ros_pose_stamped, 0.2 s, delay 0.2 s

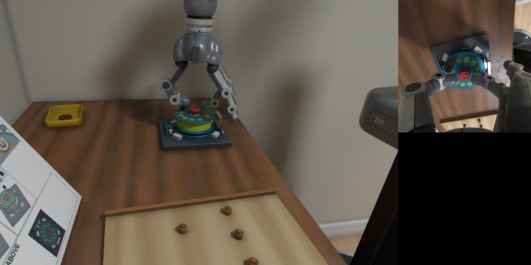R 430 -311 879, 1 0 -100, -92 40 -1, 25, tips 0 -26 157, 30 94 176, 0 23 160, -30 95 176. Base. Camera 639 310 1143, -30 -84 -46, -95 32 5
pose: {position: {x: 0.4301, y: -0.3107, z: 0.8792}, orientation: {x: -0.549, y: 0.836, z: -0.003, w: 0.002}}
gripper: {position: 0.0255}
thumb: {thumb_x: 0.0000, thumb_y: -0.0262, thumb_z: 0.1565}
index: {index_x: 0.0303, index_y: 0.0945, index_z: 0.1763}
middle: {middle_x: 0.0000, middle_y: 0.0226, middle_z: 0.1598}
ring: {ring_x: -0.0303, ring_y: 0.0952, ring_z: 0.1764}
base: {forward: 0.0000, left: 0.0000, turn_left: 0.000}

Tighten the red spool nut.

pose: {position: {x: 0.4101, y: -0.2933, z: 0.9571}, orientation: {x: -0.549, y: 0.836, z: -0.002, w: 0.002}}
gripper: {position: 0.0409}
thumb: {thumb_x: 0.0000, thumb_y: -0.0330, thumb_z: 0.1576}
index: {index_x: 0.0303, index_y: 0.1204, index_z: 0.1605}
middle: {middle_x: 0.0000, middle_y: 0.0302, middle_z: 0.1599}
ring: {ring_x: -0.0303, ring_y: 0.1189, ring_z: 0.1616}
base: {forward: -0.0001, left: -0.0001, turn_left: 0.000}
